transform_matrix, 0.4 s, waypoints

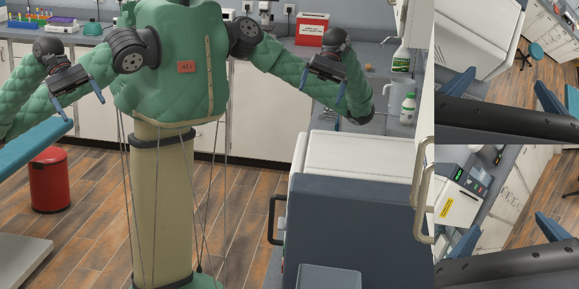R 452 -536 444, 73 19 -66, -4 -94 -33, 103. L 647 154 442, 45 -62 -64, -57 -75 33, 110. Camera 2014 -1075 1013, -78 49 -38, 52 85 3
right matrix: 0.684 -0.043 0.728 0.452 -0.265 -0.944 0.194 -0.536 0.679 -0.326 -0.657 0.444; gripper: 0.103
left matrix: 0.688 -0.568 0.452 0.647 -0.215 -0.754 -0.620 0.154 0.693 0.330 -0.641 0.442; gripper: 0.110

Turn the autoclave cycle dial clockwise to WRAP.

right matrix: 0.567 0.246 0.786 0.537 -0.012 -0.952 0.306 -0.517 0.824 -0.184 -0.537 0.370; gripper: 0.091
left matrix: 0.688 -0.568 0.452 0.648 -0.214 -0.754 -0.621 0.153 0.694 0.330 -0.640 0.442
